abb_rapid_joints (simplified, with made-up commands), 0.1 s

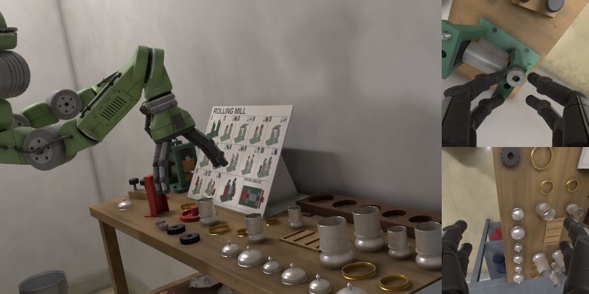R joints 45 -25 93 56 120 147 75, 380 -499 183, 14 -15 -98, 99 1 14, 126, tips 18 -74 147, 18 74 147, -18 74 147, -18 -74 147. L joints -1 23 69 17 46 -132 -11, 636 202 176, 8 5 -100, -51 86 0, 31, tips 18 24 146, 18 -24 146, -18 -24 146, -18 24 147. Torso joints 701. Base. Camera -134 -1593 430, 47 87 -16, 85 -50 -17
T_ROB_R: MoveAbsJ [45.3,-24.8,93.3,55.9,120.3,147.4,74.9], v10, fine, tool0;
T_ROB_R: g_MoveTo 126.1;
T_ROB_R: Set_thumb [18.4,-73.9,146.7];
T_ROB_R: Set_index [18.4,73.7,146.7];
T_ROB_R: Set_middle [-18.4,73.7,146.7];
T_ROB_R: Set_ring [-18.4,-73.7,146.7];
T_ROB_L: MoveAbsJ [-0.8,23.4,69.5,16.9,45.6,-132.5,-10.8], v10, fine, tool0;
T_ROB_L: g_MoveTo 31.4;
T_ROB_L: Set_thumb [18.4,23.6,146.3];
T_ROB_L: Set_index [18.4,-23.9,146.3];
T_ROB_L: Set_middle [-18.4,-24.1,146.4];
T_ROB_L: Set_ring [-18.4,23.6,146.8];
Set_torso [701.4];
Set_base [0.0,0.0,0.0];

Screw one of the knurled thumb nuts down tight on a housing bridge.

T_ROB_R: MoveAbsJ [45.3,-24.8,93.2,56.0,120.4,147.3,75.0], v10, fine, tool0;
T_ROB_R: Set_index [18.4,73.6,146.7];
T_ROB_R: Set_middle [-18.4,73.6,146.7];
T_ROB_R: Set_ring [-18.4,-73.6,146.7];
T_ROB_L: MoveAbsJ [-1.1,24.2,69.1,16.0,45.4,-135.2,19.1], v50, fine, tool0;
T_ROB_L: Set_thumb [18.2,23.9,146.1];
T_ROB_L: Set_index [18.4,-24.5,146.3];
T_ROB_L: Set_middle [-18.4,-24.2,146.3];
T_ROB_L: Set_ring [-18.4,23.1,146.5];
Set_torso [702.4];
Set_base [0.0,-0.2,0.0];
